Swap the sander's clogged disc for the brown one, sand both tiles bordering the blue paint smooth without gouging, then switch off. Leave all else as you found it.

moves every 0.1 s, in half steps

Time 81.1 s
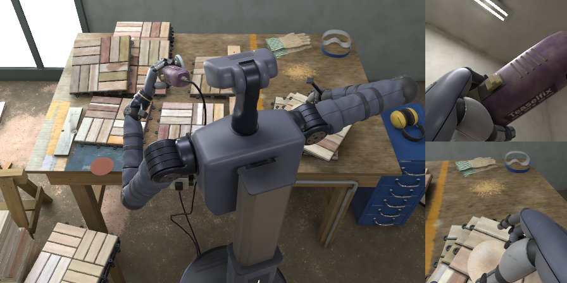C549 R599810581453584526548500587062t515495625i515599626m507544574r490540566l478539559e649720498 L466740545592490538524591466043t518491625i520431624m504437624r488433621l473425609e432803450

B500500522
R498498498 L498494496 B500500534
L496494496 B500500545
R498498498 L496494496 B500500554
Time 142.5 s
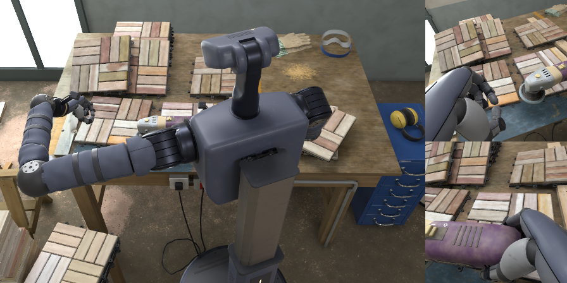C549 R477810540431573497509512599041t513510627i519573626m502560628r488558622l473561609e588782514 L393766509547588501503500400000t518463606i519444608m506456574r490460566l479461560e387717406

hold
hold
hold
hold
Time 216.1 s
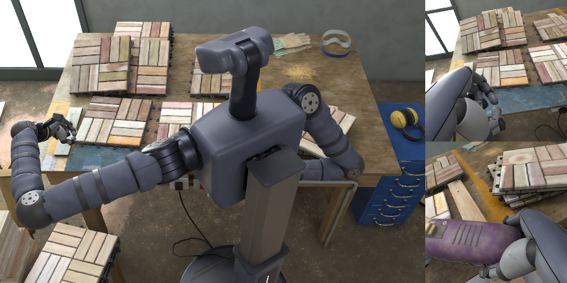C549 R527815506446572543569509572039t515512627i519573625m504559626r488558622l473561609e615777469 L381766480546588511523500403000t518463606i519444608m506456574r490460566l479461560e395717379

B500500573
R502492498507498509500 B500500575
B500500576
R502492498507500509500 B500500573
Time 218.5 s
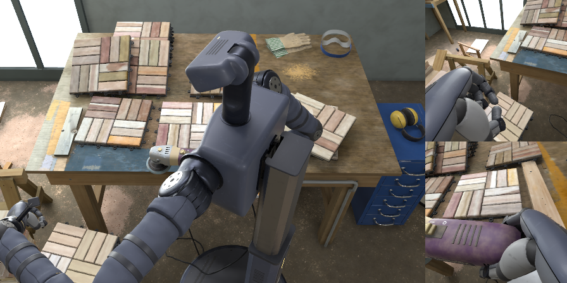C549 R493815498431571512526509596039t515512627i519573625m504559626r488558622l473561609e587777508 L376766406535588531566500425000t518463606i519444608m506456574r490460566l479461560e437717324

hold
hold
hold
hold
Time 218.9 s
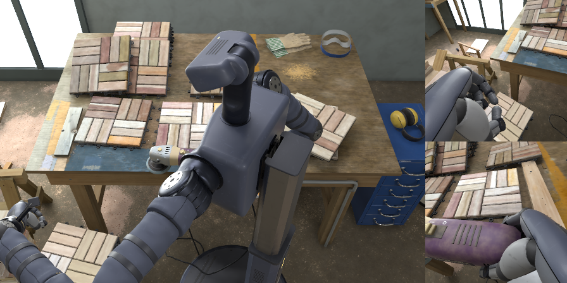C549 R493815498431571512526509596039t515512627i519573625m504559626r488558622l473561609e587777508 L376766406535588531566500425000t518463606i519444608m506456574r490460566l479461560e437717324

hold
hold
hold
R482492514501506510500
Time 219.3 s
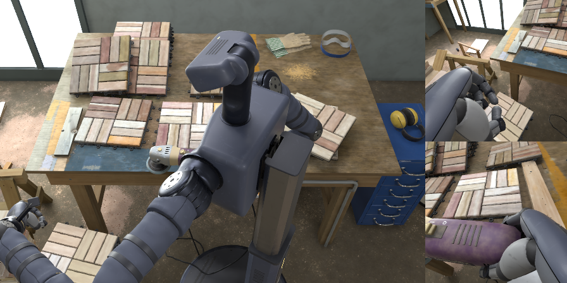C549 R493815498431571512526509596039t515512627i519573625m504559626r488558622l473561609e587777508 L376766406535588531566500425000t518463606i519444608m506456574r490460566l479461560e437717324

R462492532499512510500
R442492550499518510500
R429492560499520510500e431544488
R422494565499522510500t501522498i501480495m501487494e419546485
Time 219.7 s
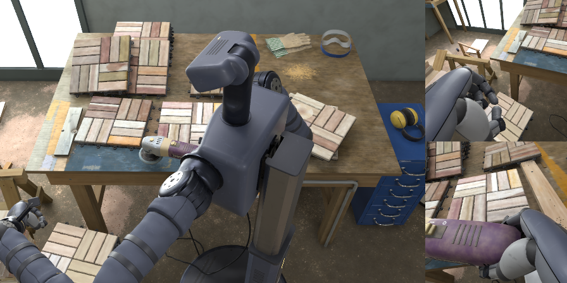C549 R481816508433571519537511592039t515512627i519573625m504559626r488558622l473561609e577785505 L376766406535588531566500425000t518463606i519444608m506456574r490460566l479461560e437717324

R424496564499522512500e424538463
R433508557501520510500e430528464
R446518546501518510500t505522499m501488495e436520482
R471522525e464508496
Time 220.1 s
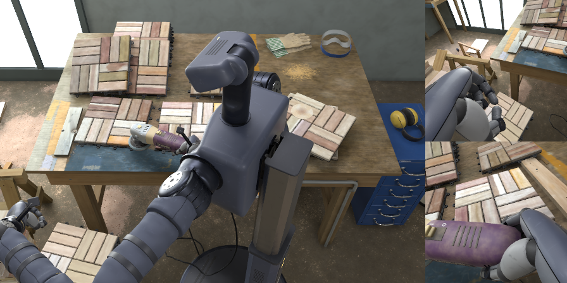C549 R465819521436572527551514585039t512512627i520572625m503558626r488558622l472560609e560793499 L376766406535588531566500425000t518463606i519444608m506456574r490460566l479461560e437717324

R495518507e494498499
R506508497t503522499e504494498
Re504496500
hold
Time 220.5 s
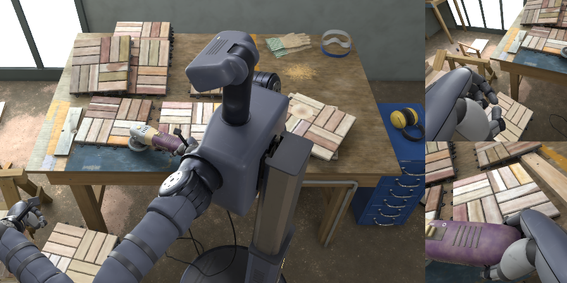C549 R464823522436572528552514584039t512512627i520573625m503559626r488558622l472560609e560793499 L376766406535588531566500425000t518463606i519444608m506456574r490460566l479461560e437717324

hold
hold
hold
hold
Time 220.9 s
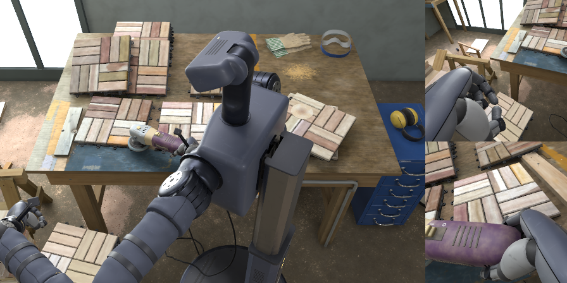C549 R464823522436572527552514584039t512512627i520573625m503559626r488558622l472560609e560793499 L376766406535588531566500425000t518463606i519444608m506456574r490460566l479461560e437717324

hold
hold
hold
hold
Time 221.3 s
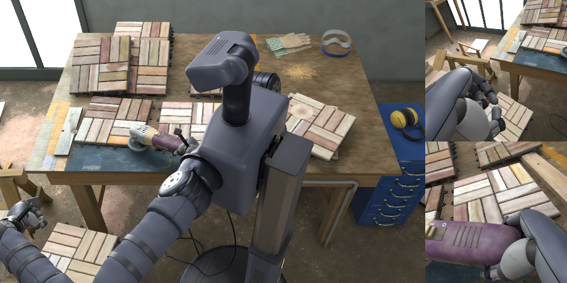C549 R464823522436572527552514584039t512512627i520573625m503559626r488558622l472560609e560793499 L376766406535588531566500425000t518463606i519444608m506456574r490460566l479461560e437717324

hold
hold
hold
hold
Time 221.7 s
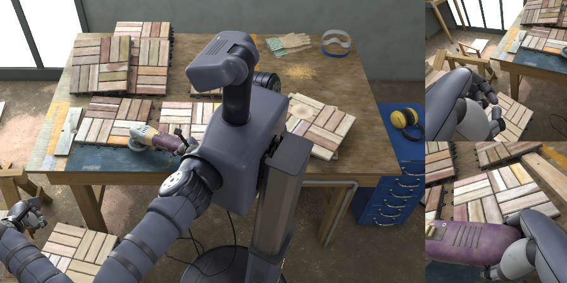C549 R464823522436572527552514584039t512512627i520573625m503559626r488558622l472560609e560793499 L376766406535588531566500425000t518463606i519444608m506456574r490460566l479461560e437717324

hold
hold
hold
hold
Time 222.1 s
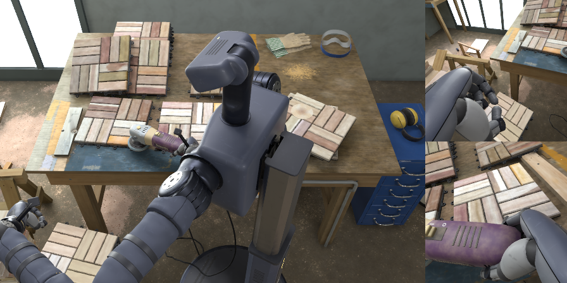C549 R464823522436572527552514584039t512512627i520573625m503559626r488558622l472560609e560793499 L376766406535588531566500425000t518463606i519444608m506456574r490460566l479461560e437717324

hold
hold
hold
hold
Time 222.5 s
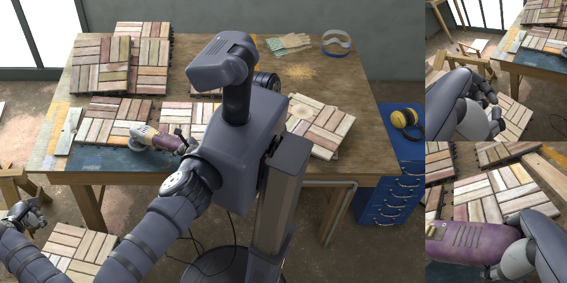C549 R464823522436572527552514584039t512512627i520573625m503559626r488558622l472560609e560793499 L376766406535588531566500425000t518463606i519444608m506456574r490460566l479461560e437717324

hold
hold
hold
hold
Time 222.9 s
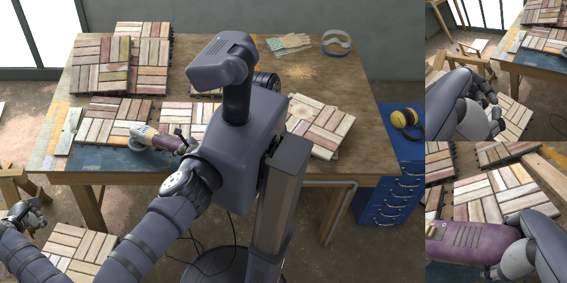C549 R464823522436572527552514584039t512512627i520573625m503559626r488558622l472560609e560793499 L376766406535588531566500425000t518463606i519444608m506456574r490460566l479461560e437717324

hold
hold
hold
hold
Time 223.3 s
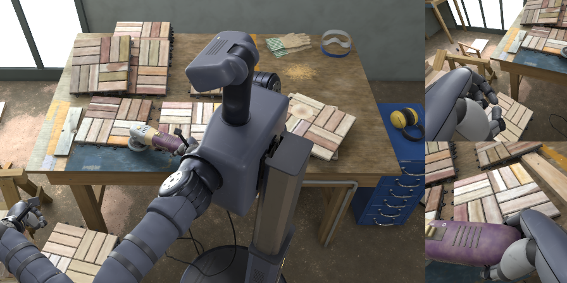C549 R464823522436572527552514584039t512512627i520573625m503559626r488558622l472560609e560793499 L376766406535588531566500425000t518463606i519444608m506456574r490460566l479461560e437717324

hold
hold
hold
hold
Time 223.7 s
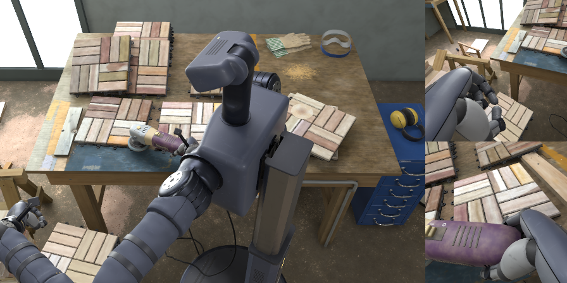C549 R464823522436572527552514584039t512512627i520573625m503559626r488558622l472560609e560793499 L376766406535588531566500425000t518463606i519444608m506456574r490460566l479461560e437717324

hold
hold
hold
hold
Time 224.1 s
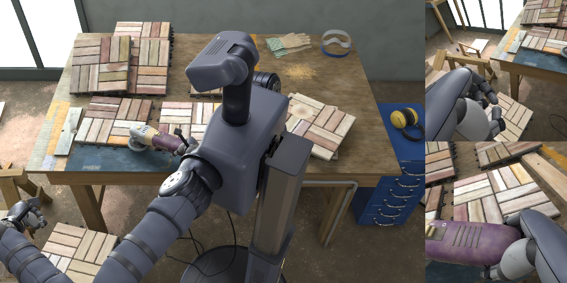C549 R464823522436572527552514584039t512512627i520573625m503559626r488558622l472560609e560793499 L376766406535588531566500425000t518463606i519444608m506456574r490460566l479461560e437717324

hold
hold
hold
hold
